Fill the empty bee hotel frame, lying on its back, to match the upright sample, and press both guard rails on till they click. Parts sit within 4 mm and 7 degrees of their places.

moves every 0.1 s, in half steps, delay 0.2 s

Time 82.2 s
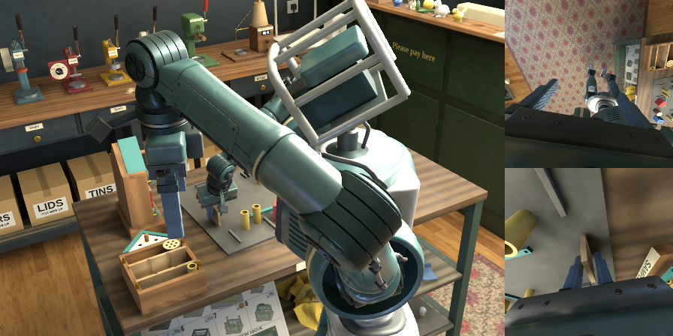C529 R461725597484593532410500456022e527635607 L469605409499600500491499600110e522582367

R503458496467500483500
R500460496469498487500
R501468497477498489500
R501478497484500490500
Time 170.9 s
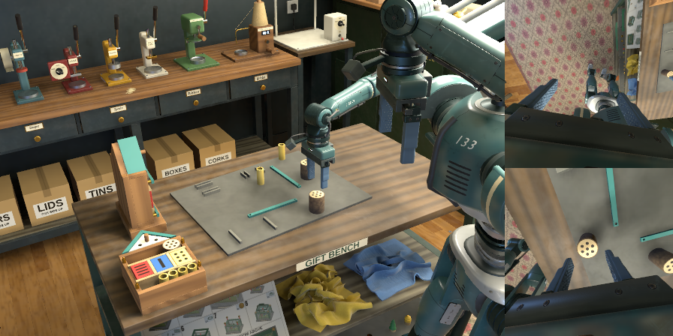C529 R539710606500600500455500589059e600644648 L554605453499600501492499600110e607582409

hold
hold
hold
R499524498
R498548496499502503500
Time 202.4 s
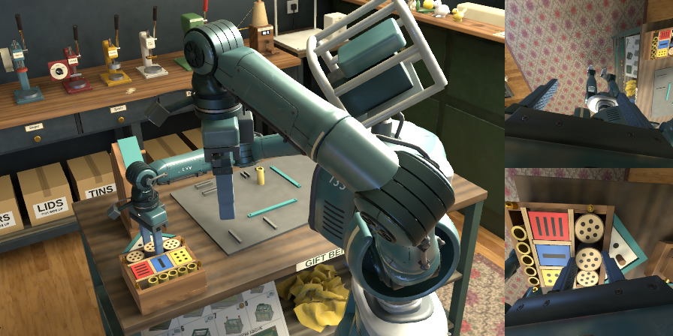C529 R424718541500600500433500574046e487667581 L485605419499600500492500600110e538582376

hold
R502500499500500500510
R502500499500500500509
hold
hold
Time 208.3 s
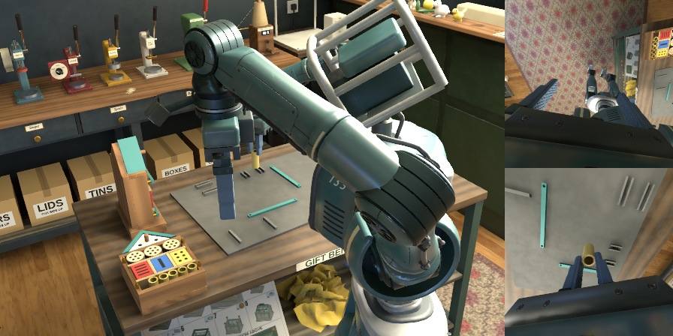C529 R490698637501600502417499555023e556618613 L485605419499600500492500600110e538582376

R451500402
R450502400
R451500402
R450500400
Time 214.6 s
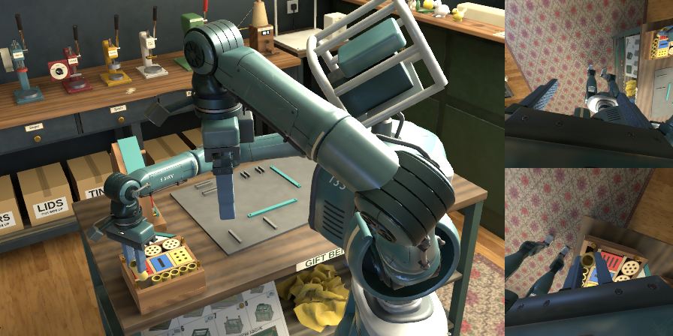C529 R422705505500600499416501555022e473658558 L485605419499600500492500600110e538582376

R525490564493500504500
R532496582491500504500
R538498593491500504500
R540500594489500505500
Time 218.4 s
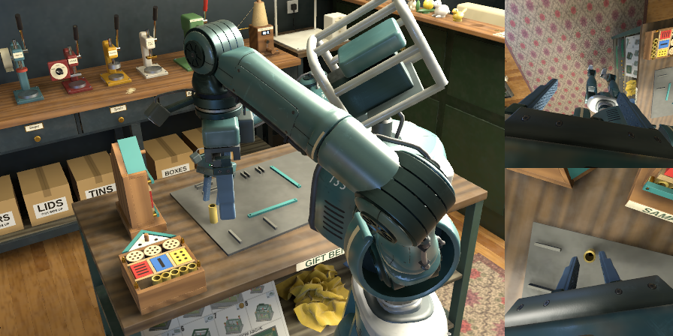C529 R460716596486597480416499554037e537639616 L485605419499600500492500600110e538582376

R499486503521502485500
R501490502515500490500
hold
R499498498502500499500
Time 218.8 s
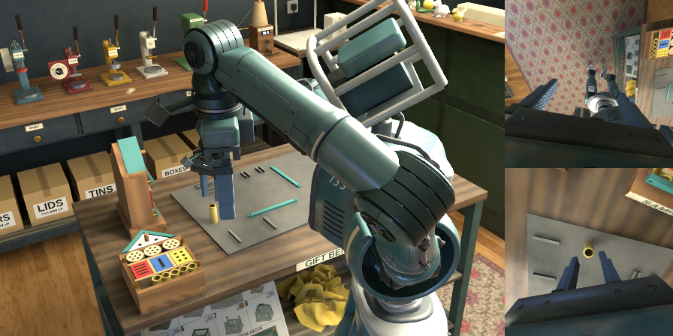C529 R460712597499600498416500555037e532644615 L485605419499600500492500600110e538582376

hold
hold
R500520500
R501540497500502500500
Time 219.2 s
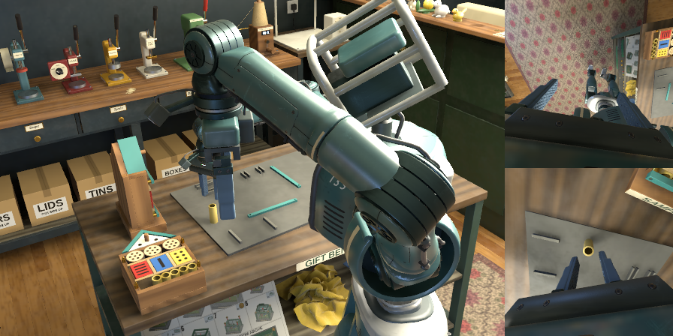C529 R460712597500600500416500555037e531644615 L485605419499600500492500600110e538582376

R499546498498502501500
R499538498
R499522498
hold
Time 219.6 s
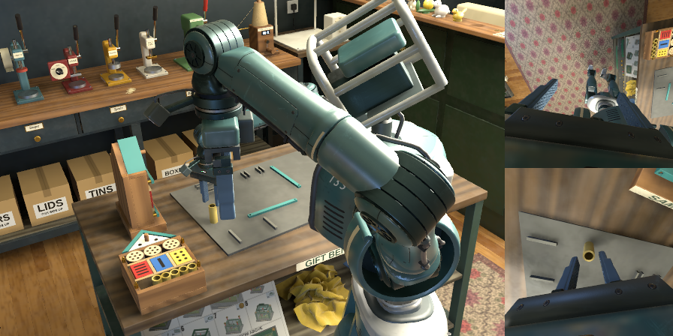C529 R460720596499600499417500555037e530647615 L485605419499600500492500600110e538582376

hold
R501500502500500500463
hold
hold
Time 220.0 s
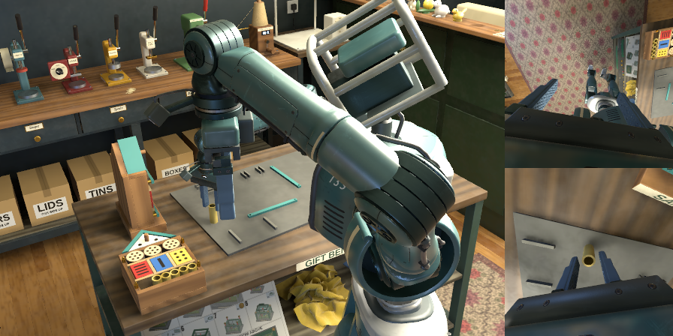C529 R460721596499600499417500555037e530647614 L485605419499600500492500600110e538582376

hold
R500496500
R500478500
R499456498
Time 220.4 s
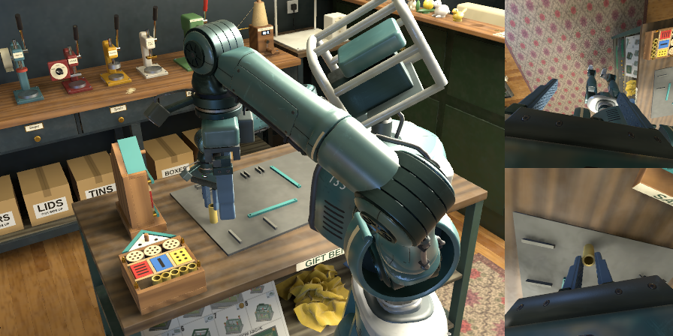C529 R460721596499600499417500555022e530647615 L485605419499600500492500600110e538582376

R498436492
R495426485
R489426470
R482436451502500499500
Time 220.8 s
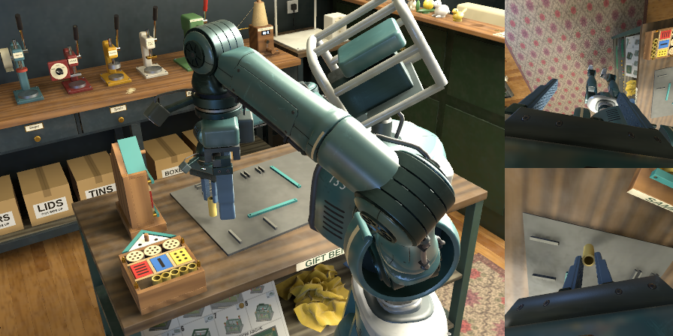C529 R459708595499600499417500555022e531644615 L485605419499600500492500600110e538582376

R471456429e447524484
R465476412e432530476
R461490403500498500500
R461498399500498500500
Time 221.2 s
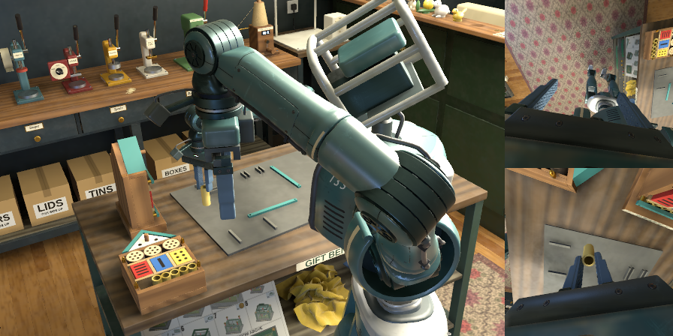C529 R454699583499600500417500556022e521649612 L485605419499600500492500600110e538582376

R461502399
R459504400
R459502400
R461502399
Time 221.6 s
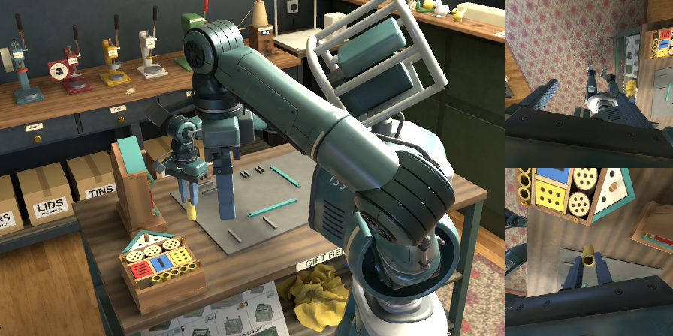C529 R446698561500600499417500555022e504657602 L485605419499600500492500600110e538582376

R461502399
R461502399501498502500
R461502399e437486427
R461502399
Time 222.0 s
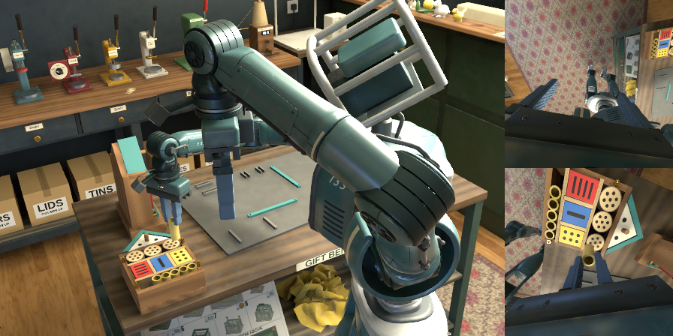C529 R436699536500600500416500555022e488660586 L485605419499600500492500600110e538582376

R460500402
R462502407500500500500
R471502425
R480502447
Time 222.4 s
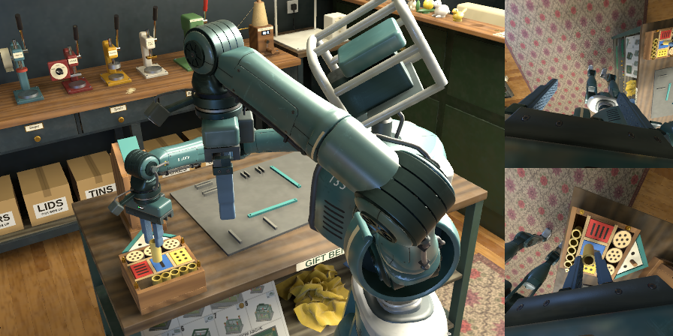C529 R428700517500600500416500554022e477658568 L485605419499600500492500600110e538582376

R490500476
R496500493
hold
hold
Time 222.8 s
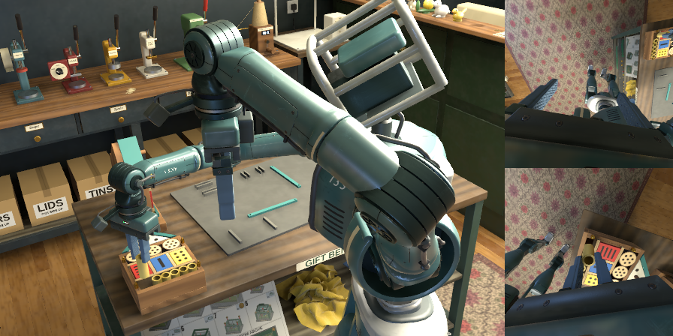C529 R424700507500600500416500554022e474657561 L485605419499600500492500600110e538582376

R499512503498500501500
R497522504496500502500
R499528503
R500526500
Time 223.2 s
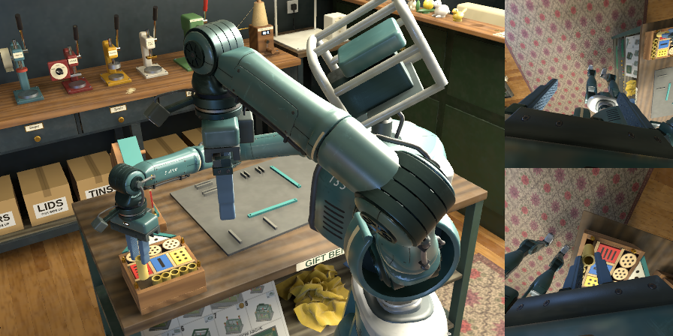C529 R424703508499600499416500555022e475658562 L485605419499600500492499600110e538582376

R499518503
R497512504
R497514504
R500520500
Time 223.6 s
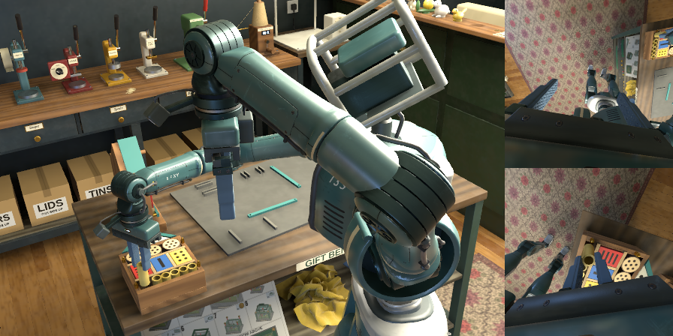C529 R424707508499600498416500555022e475660563 L485605419499600500492499600110e538582376

R499530498
R498538496
R501540497
R500536500
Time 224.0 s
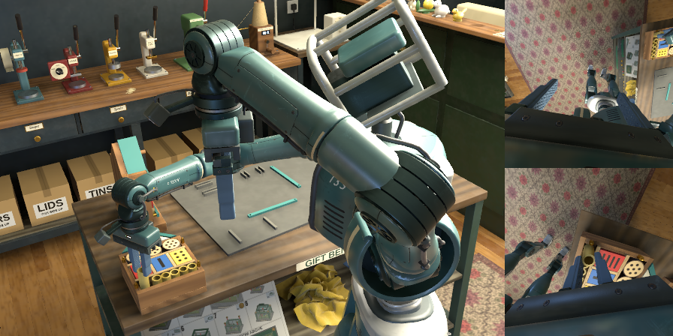C529 R423713508499600499416500554022e476663562 L485605419499600500492500600110e538582376

R500520500
hold
R500500500
hold
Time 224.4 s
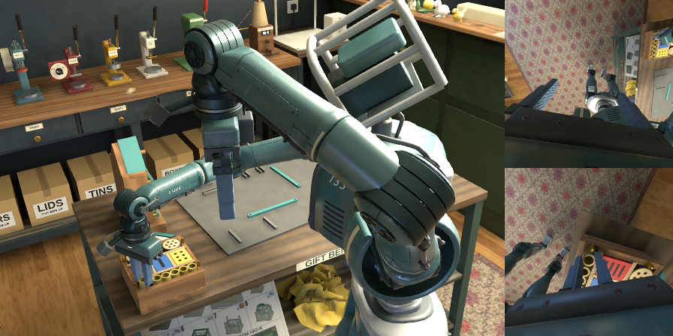C529 R424718508499600499416500554022e477665562 L485605419499600500492500600110e538582376

R500500500500500500510
R500500500500500500509
hold
hold
R500498500
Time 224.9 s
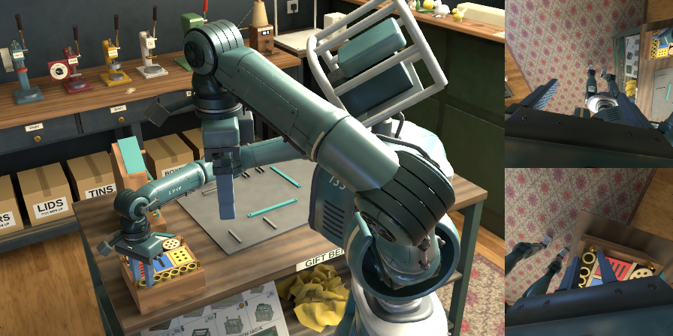C529 R424718508499600499416500554031e477665562 L485605419499600500492500600110e538582376

R500484500
R501472502500502500540
R504474507501512502540
R506484513504522503540
R507492519504528504540
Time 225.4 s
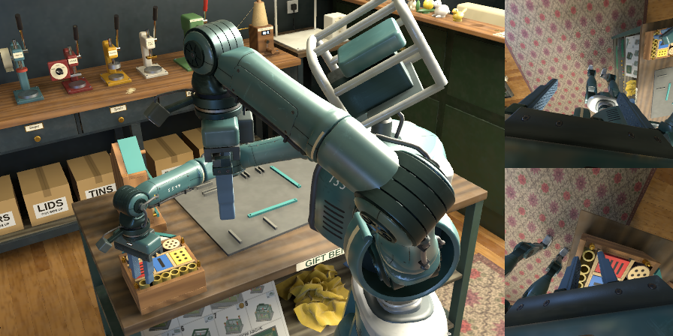C529 R424714509498600499418499558046e476663563 L485605419499600500492499600110e538582376

R509498522507532505536
R509500522506534504500
R511500521506534504500
R511500521506534504500
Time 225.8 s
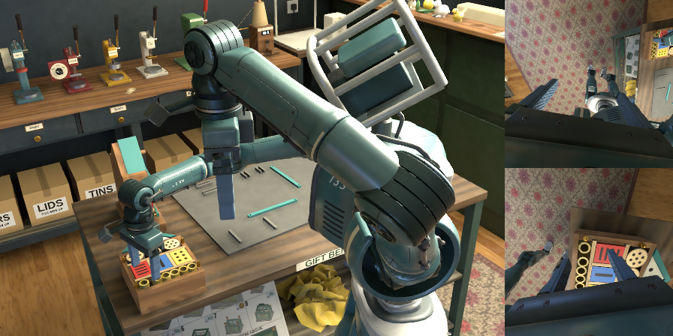C529 R426713513495600504434494575082e478663566 L485605419499600500492500600110e538582376

R511500521506532504500
R508498516505524502500
R505500511504516500500
R503500505503508501500
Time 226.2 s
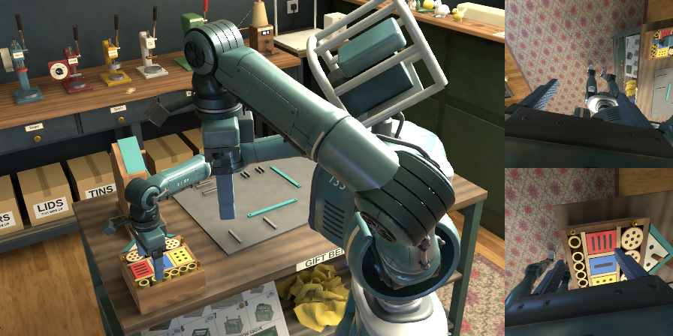C529 R428712517494599509451489587091e479664569 L485605419499600500492500600110e538582376

hold
hold
hold
R498510501
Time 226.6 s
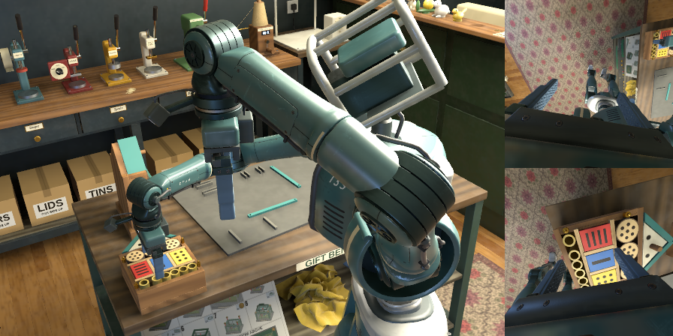C529 R428712518494599511456488589091e479664569 L485605419499600500492500600110e538582376

R498520501
R500522500
R500520500
R499518503
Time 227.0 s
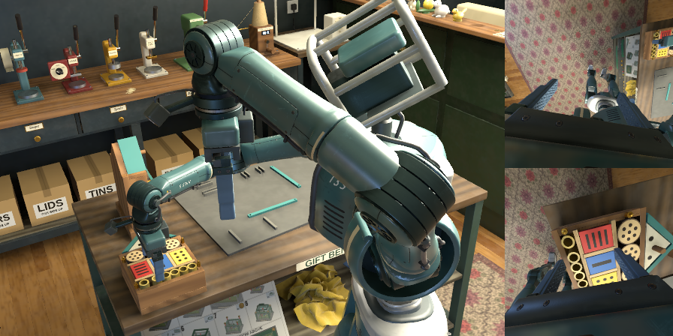C529 R428716518494599511456488589091e479665569 L485605419499600500492500600110e538582376

R499512503
R497506504
R496502506
R497500508
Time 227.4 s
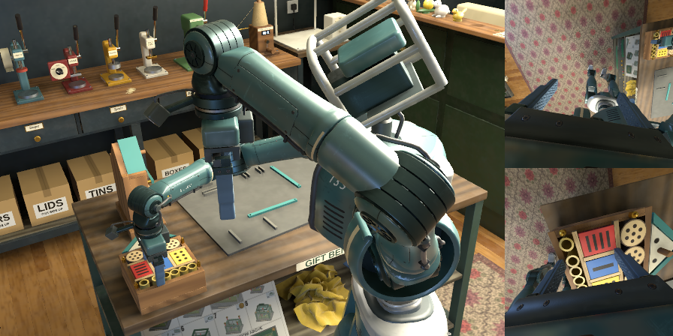C529 R428718519494599511456488589091e480666569 L485605419499600500492500600110e538582376

R496500506
R497500504
hold
R495498498
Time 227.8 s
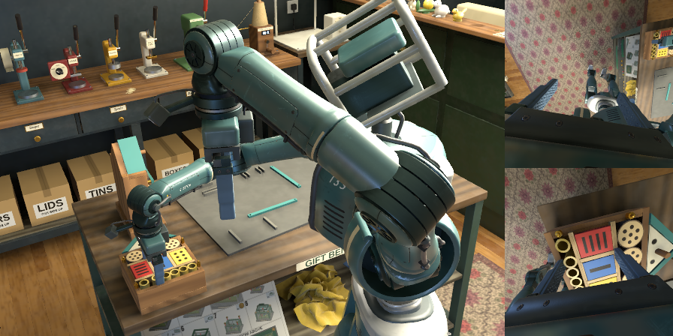C529 R427718520495599511456488589091e480666569 L485605419499600500492500600110e538582376

R491498496
R489500496
R487502497
R487500497
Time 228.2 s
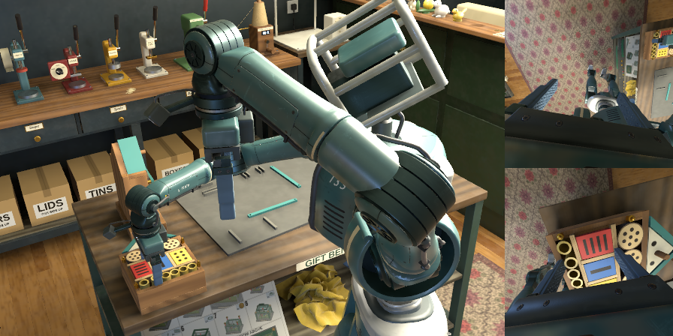C529 R426718519495599511456488589091e479666568 L485605419499600500492499600110e538582376

R489500496
hold
R497500499
R502500495
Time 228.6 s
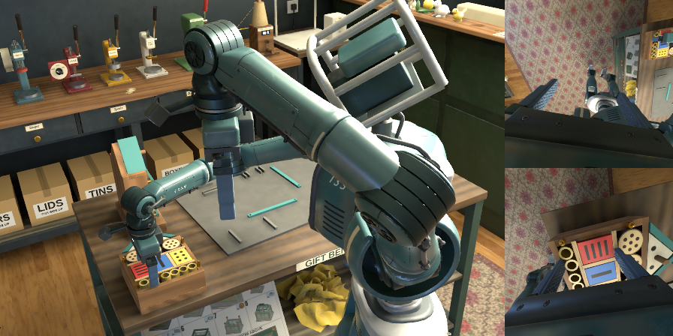C529 R424718518495599511456488589091e478665566 L485605419499600500492500600110e538582376

R504500491
hold
R503500496
hold
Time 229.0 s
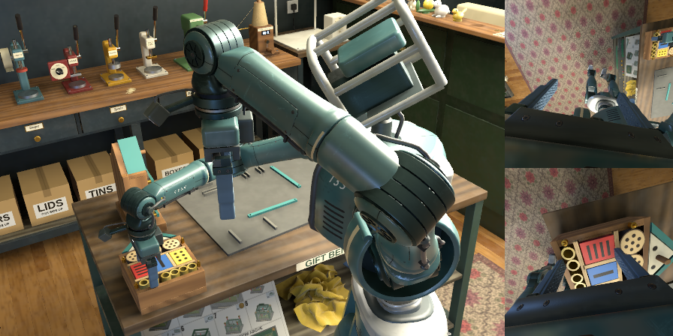C529 R424718517494599511456488589091e478665565 L485605419499600500492500600110e538582376

hold
R533502517
R561502532
R546500529
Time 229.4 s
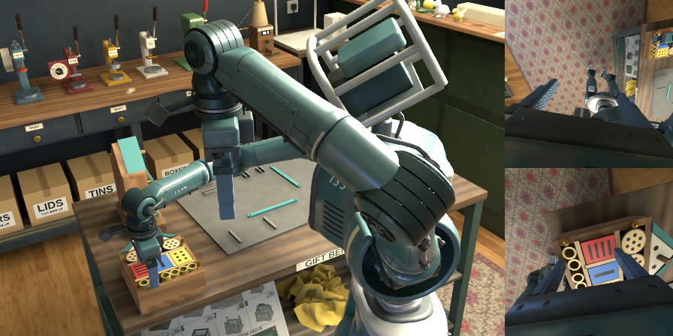C529 R427718518494599511456487589091e479666568 L485605419499600501492499600110e538582376

R514500515
R499502507
R496502504
R497500504
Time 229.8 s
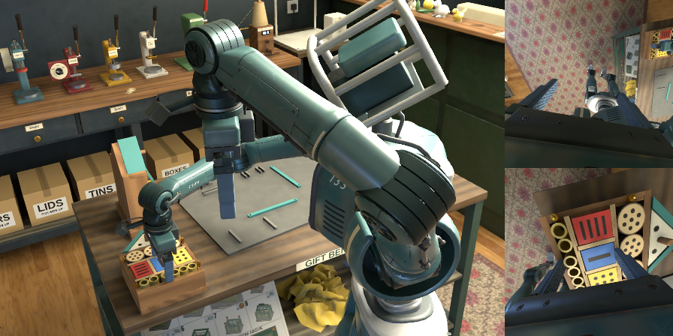C529 R433718522494599511456488589091e483667574 L485605419499600500492499600110e538582376

hold
R495500498
R488500495
R486500494
